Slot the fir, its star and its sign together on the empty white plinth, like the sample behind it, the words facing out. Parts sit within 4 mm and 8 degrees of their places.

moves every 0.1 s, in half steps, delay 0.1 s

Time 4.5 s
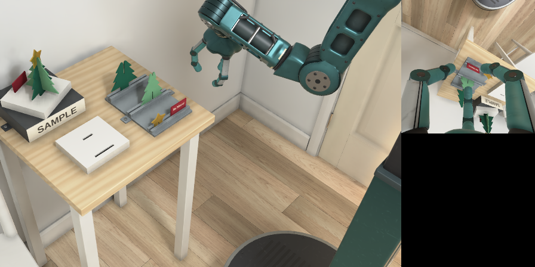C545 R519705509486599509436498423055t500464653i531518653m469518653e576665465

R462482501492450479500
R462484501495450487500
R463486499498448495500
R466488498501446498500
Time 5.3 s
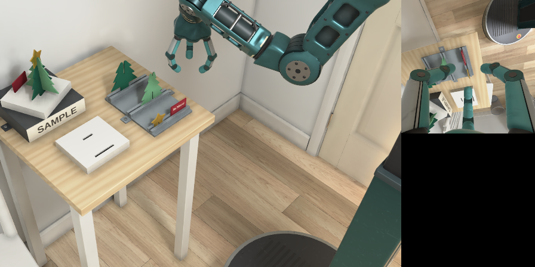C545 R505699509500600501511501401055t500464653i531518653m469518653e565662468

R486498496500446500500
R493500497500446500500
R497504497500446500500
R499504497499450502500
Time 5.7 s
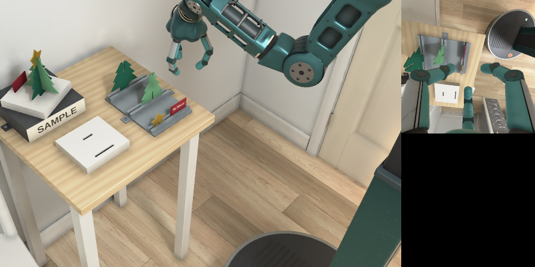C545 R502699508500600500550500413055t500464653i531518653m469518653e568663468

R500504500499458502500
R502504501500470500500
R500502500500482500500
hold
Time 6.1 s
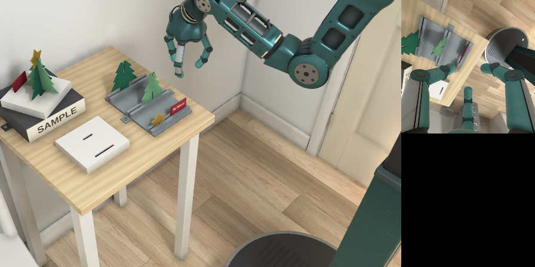C545 R502700508500600500572500431055t500464653i531518653m469518653e571664468

R500500500500498500500
hold
hold
R500504500
R500516500e500518500
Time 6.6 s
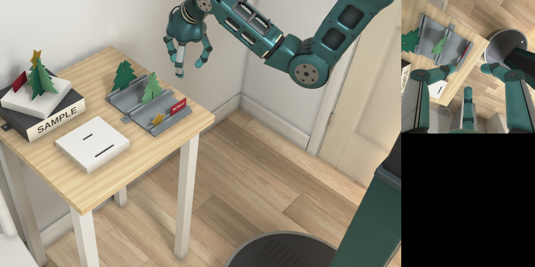C545 R502700508500600500574500432055t500464653i531518653m469518653e571664468

R500534500e500536500
R500546500e500544500
R500552500e503542499
R500548500e503540499
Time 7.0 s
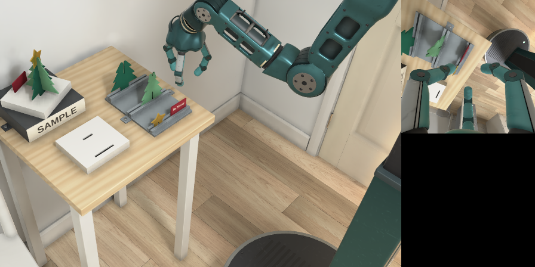C545 R502708508500600500574500432055t500464653i531518653m469518653e571670468

R500542500e500540500
R500534500e499540502
R500524500e497538501
hold
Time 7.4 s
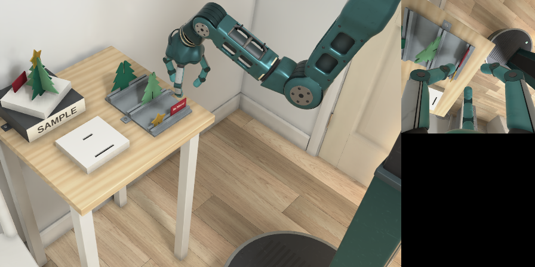C545 R502717508500600500574500432055t500464653i531518653m469518653e572679468

R500500500
hold
hold
hold
R499508502t500505500i496498500m504498500
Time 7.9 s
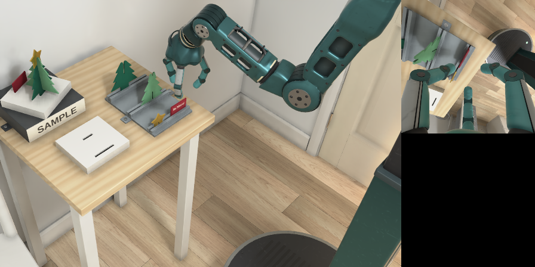C545 R502718508500600500574500432055t500464653i531518653m469518653e571681468

R498518504t500506500i495497500m505497500
R496530505t500506500
R495542507t500506500i495497500m505497500
R495548507t500506500i495497500m505497500
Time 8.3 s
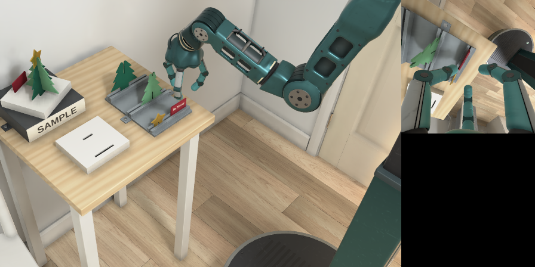C545 R501721508500600500574500432045t500470653i527515653m473515653e571681468

R495550507500498500500t500506500i495497500m505497500
R496550505t500506500i495497500m505497500
R497546503t500506500i495497500m505497500
R500534500t500506500i495497500m505497500
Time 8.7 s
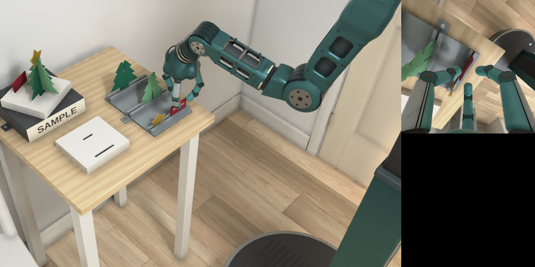C545 R500732510500600500574500433031t500477653i521512653m479512653e572681468

R500522500t500506500i495497500m505497500
Rt500506500i495497500m505497500
R500502500t500506500i495497500m505497500
Rt500506500i495497500m505497500
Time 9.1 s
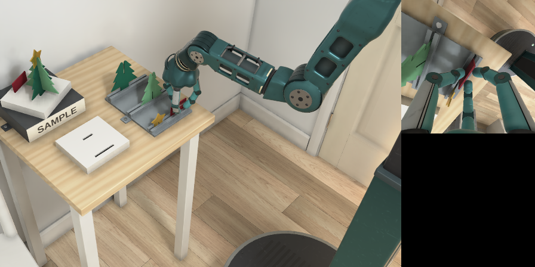C545 R500737510500600500574500433017t500485653i515509653m485509653e572681468

Rt500506500i495497500m505497500
Rt500502499i495497499m505497499
Rt500500499i494496499m506496499
Ri493496499m507496499
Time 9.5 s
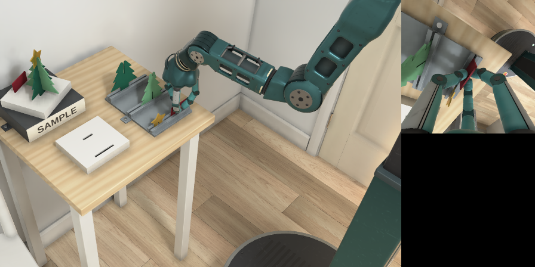C545 R500737510500600500574500433007t500489654i511506654m489506654e572681468

Rt500502499i498499499m504498499
Rt500512494i488493492m512493492
Rt500522488i478487482m522487482
Rt500527483i470483474m529483474
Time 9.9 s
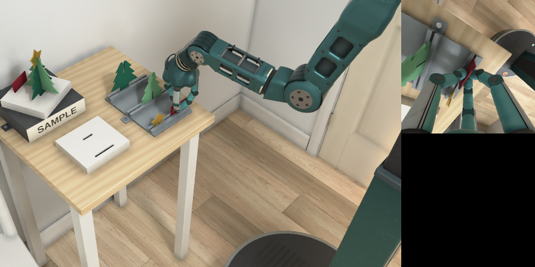C545 R500737510500600500574500433002t500488653i507504653m493504653e572681468

Ri472484475
Ri472484476
Rm527484476
hold
hold
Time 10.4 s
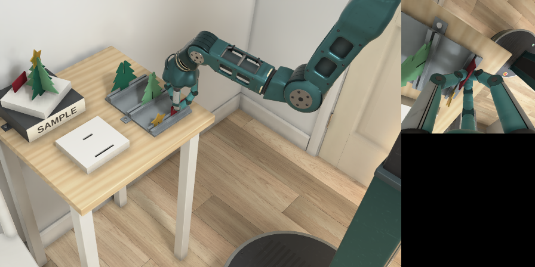C545 R500737510500600500574500433000t500490652i506503651m494503652e572681468

R500488500
R501476498
R494458493
R483446484
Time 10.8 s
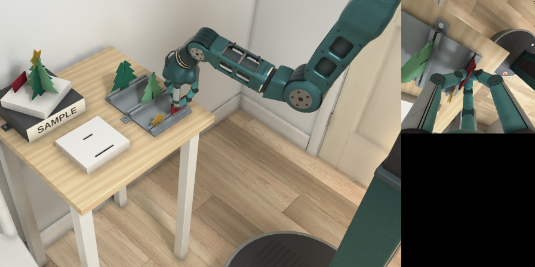C545 R500734509500600500574500433000t500490652i506503651m494503652e572681468

R463444464
R445452447
R433466433
R428476429t500526483i473485477
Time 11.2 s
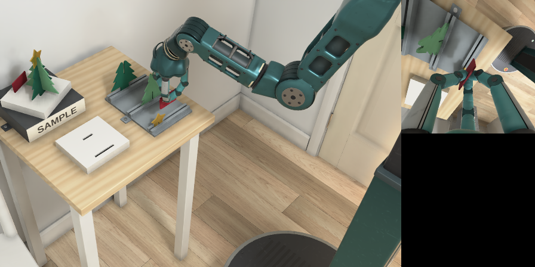C545 R491723501500600500574500433000t500490652i506503651m495503652e566680468

R427486427
R427492427499500502500
R427500427
R427506428
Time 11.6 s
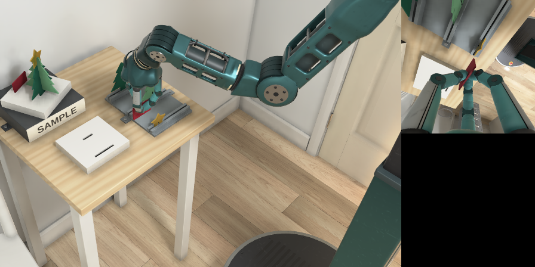C545 R475720485500600500574500433000t500490652i506503651m495503652e554675465

R427514428
R431524433
R443536442
R458542457
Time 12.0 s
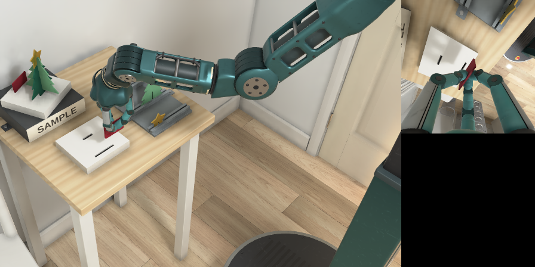C545 R459724471500600500574500433000t500490652i506503651m495503652e539666459

R479538478
R494528493
R500514500t500527482i473484476m527484476
hold
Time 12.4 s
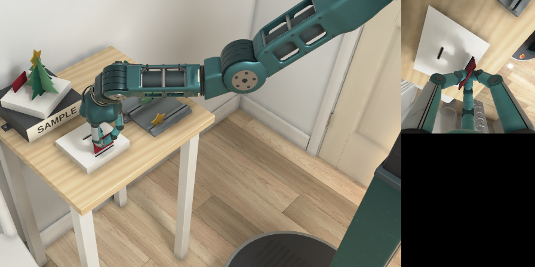C545 R454732466500600500574500433000t500490652i505503651m495503651e532660456

hold
R502502501
hold
hold
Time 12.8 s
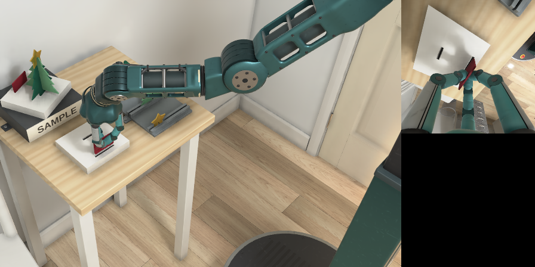C545 R454732466500600500574500433000t500490652i505503651m495503651e532660456

hold
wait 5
R500504500501500503500
R498508499
R500510500
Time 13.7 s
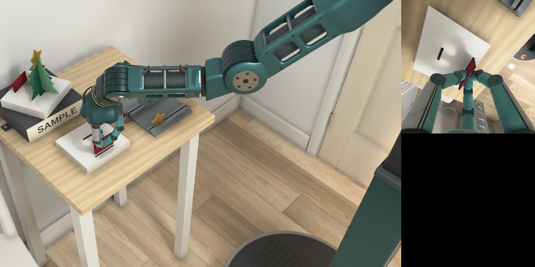C545 R454733466499600501574502433000t500490652i505503651m495503651e533660456

R500510500502498501500
R500510500
R500508500500500500500
R500510500
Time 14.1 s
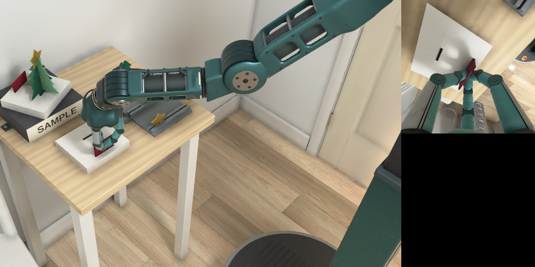C545 R454735466498600501575502434000t500490652i505503651m495503651e532660456

R500508500
R500504500
hold
hold
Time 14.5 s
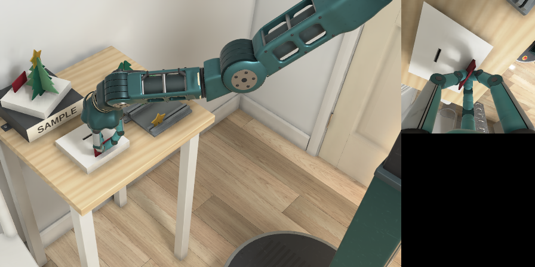C545 R454736466498600501574502433000t500490652i505503651m495503651e532660456

R500500500t500523485i476486480m524486480
R498502499t500510495i489494493m511494493
Rt500499500i501500500m499500500
R500500500t500499500
Rt500499500i501501500m499501500
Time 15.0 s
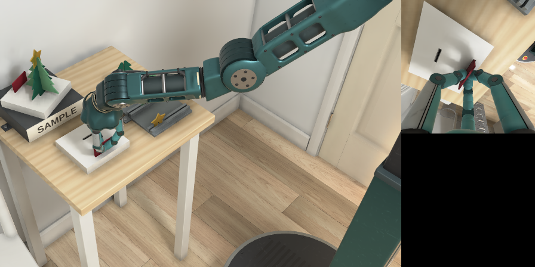C545 R454736466498600501574502433001t500488653i506504651m494503652e531659456

Rt500499499i501501499m499501499
Rt500497499i504502500m496502500
R500498500t500490499i509505500m490506500
R500488500t500486500i514508501m486508501
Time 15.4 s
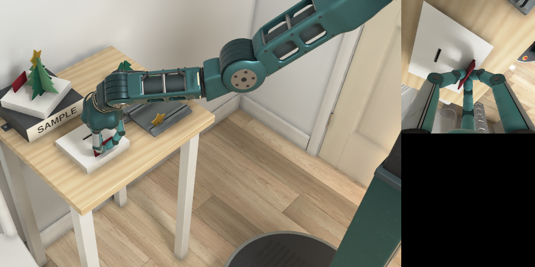C545 R454736466498600501574502433006t500485653i509505651m492505651e531659456

R499474502t500486500i515509501m485509501
R500450504499500502500t500492500
R503428512
R505420533497500501500
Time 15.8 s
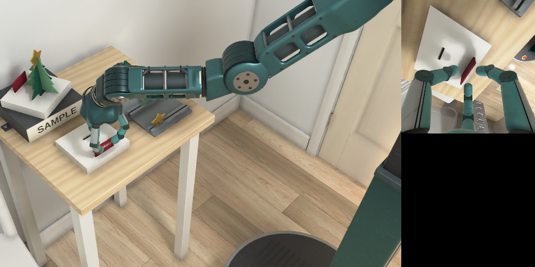C545 R454730467497600501574503433040t500470652i524514652m476514652e534661456

R506420557495500502500i501501500m499501500
R505432579492500503500
R507446593492500503500
R508460602494500504500
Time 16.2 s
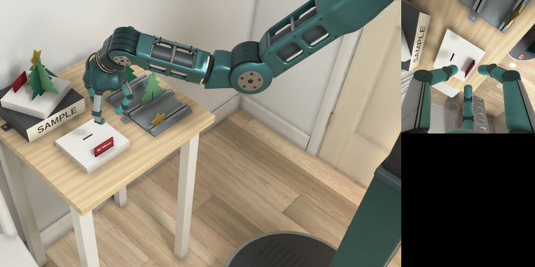C545 R455713478495600498574502433045t500469652i526515652m474515653e537664462

R507470604494500504500
R506480605494500504500
R508486606493500506500
R509494609493502506500
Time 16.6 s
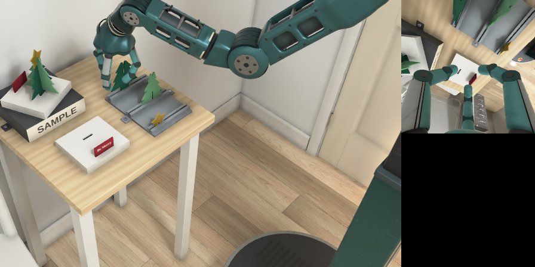C545 R458706500492599493574501433045t500469652i526515652m474515653e537663474

R508502606494502504500
R506510595497500503500
R505518579497500503500
R504524550
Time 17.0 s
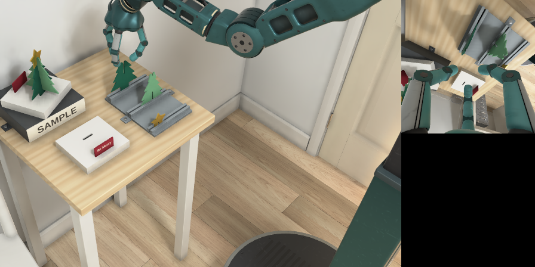C545 R460707522489599488574500433045t500469652i526515652m474515653e537658487

R502522521
R500514504
hold
hold
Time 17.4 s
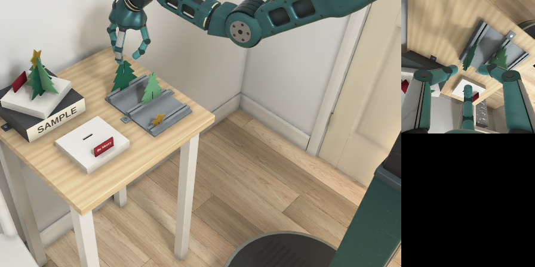C545 R460711529488598487574500433045t500469652i526515652m474515653e537656491

R500506500t500503500i498499500m503498500
R500516500t500505500i496498500m505497500
R498530499i496498500
R497536501t500505500i496498500m505497500
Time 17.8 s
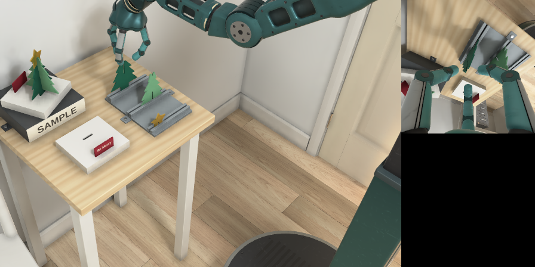C545 R460713529488598487574500433040t500472652i525514652m476514653e537656491

R500530500t500505500i496498500m505497500
R500522500502500501500t500505500i496498500m505497500
Rt500505500i496498500m505497500
R500502500t500505500i496498500m505497500
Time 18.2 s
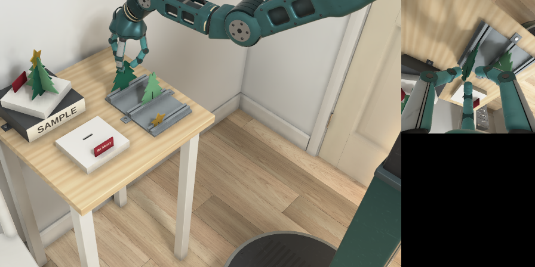C545 R460719529488599488574500433028t500478652i520512652m482511653e536655491

Rt500505500i496498500m505497500
Rt500505500i496498500m505497500
Rt500505500i496497500m505497500
Rt500505500i496497500m505497500
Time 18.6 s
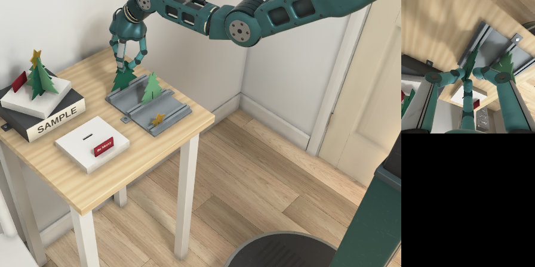C545 R460720529488599488574501433016t500484652i516509653m487507653e536655491

Rt500505500i496497500m505497499
Rt500505500i495497500m506497499
Rt500499500i495497500m501499499
Rt500499499i495497499
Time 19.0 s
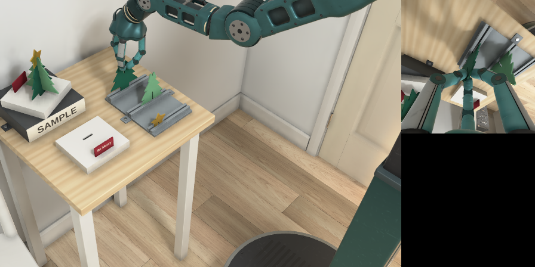C545 R460719529488599488574501433006t500489653i511506653m491505653e537655491

Ri494497499
Rt500507497i494497496m507496496
Rt500517492i484491489m518489488
Rt500524486i475486479m528484478
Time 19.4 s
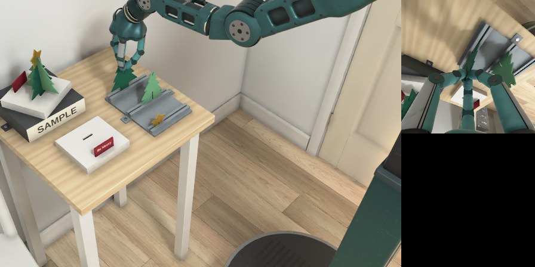C545 R460720529488599488574501433003t500488653i507504653m492505652e537655491

Rt500526484i472484476m529483475
Rt500525484i473484477
R500498500m528483476
R500490500m528483476
R501478498
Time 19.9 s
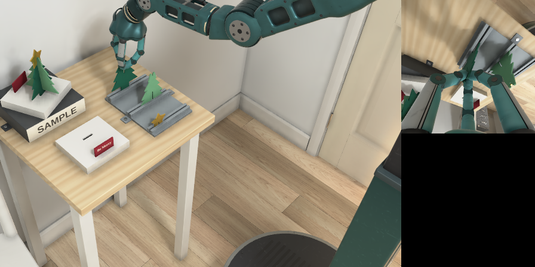C545 R460719529488599488574501433000t500490652i506503651m494503651e537655491

R498466490
R493458477
R484462452
R476470426
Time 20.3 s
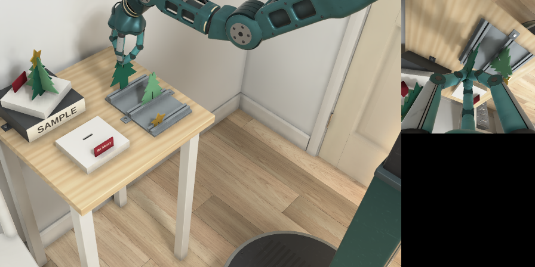C545 R459713527488599488574501433000t500490652i505503651m494503651e537656489

R471480411i474484478m528483476
R468486403m527482476
R467492400m527482476
R468496403i474484478m527482476
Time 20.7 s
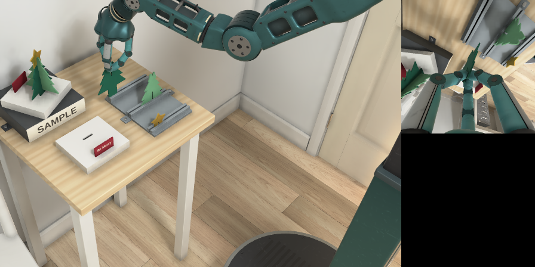C545 R453708509488599488574501433000t500490652i505503651m494503651e534658480

R468502403497498501500i474484478m527482476
R468508403i474484478m527482476
R472516414i474484478m527482476
R478522431i474484478m527482476
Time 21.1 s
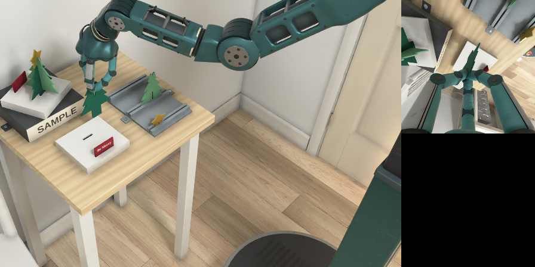C545 R445708488488598487574501433000t500490652i505503651m494503651e530657471

R487526459i474484478m527482476
R494522484i474484478m527482476
R501514498i475484478m527482476
Ri475484478m527482476
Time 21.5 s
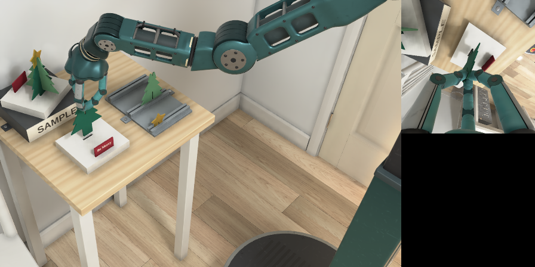C545 R442713478488598487574501433000t500490652i505503651m494503651e528655466

Ri475484478m527481476
Ri475484478m527481476
Ri475484478m527481476
R498504499501504503500i475484478m527481476
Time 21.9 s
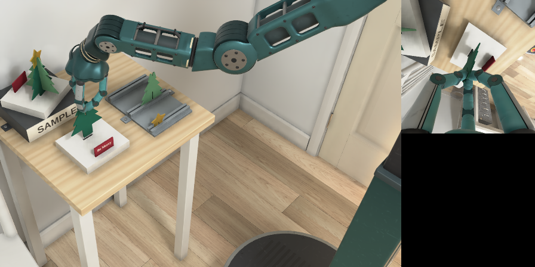C545 R442714478488598487574501433000t500490652i506503651m494503651e528655466

R498508499i475484478m526481476
R500510500i475484478m526481476
R500510500500502500500t499525483i475484478m526481476
R500510500t499525483i475484478m526481476
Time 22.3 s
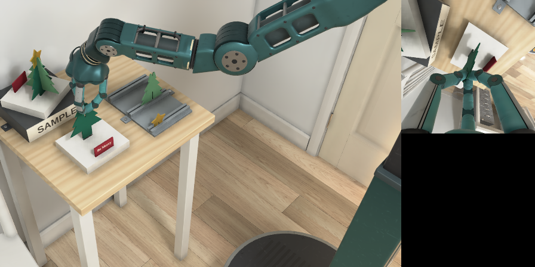C545 R442715478486598488573502432000t500490652i506503651m494503651e528656465

R500512500i475484478m526481476
R500512500i475484478m526481476
R500510500i475484478m526481476
R500510500i475484478m526480476
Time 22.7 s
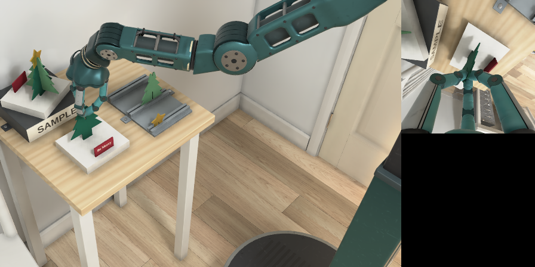C545 R442718478486598488573502431000t500490652i506503651m494503651e528655465

R500510500i475484478m526480476
Rt499525483i475484478m526480476
Rt499525484i475484479m526480476
R500500500t499525484i475484479m526480476
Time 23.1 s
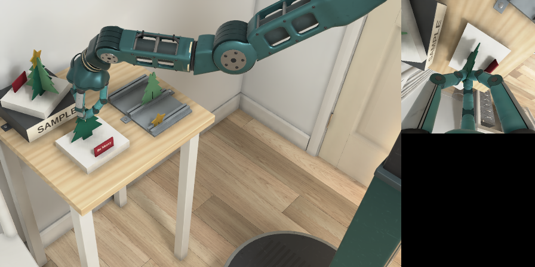C545 R442720478486598488573501431000t500490652i506503651m494503651e528655465

Rt499525483i475484479m526480476
Rt499520488i481487485m521485483
Rt500507497i493495496m507494496
R500502500t500499500i501500500m499500500
Rt500499500
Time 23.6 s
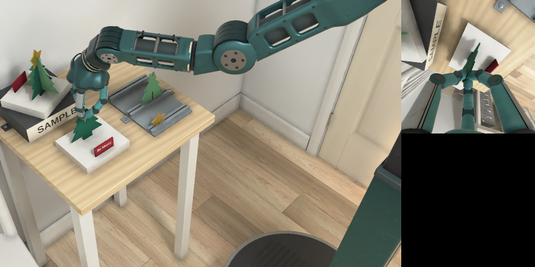C545 R442720478486598488573502431001t500489653i506504652m494504652e528655465

Rt500499499i501501499m499501499
Rt500499499i502501499m498501499
Rt500495499i506503500m494503500
Rt500488500i512507501m487507501
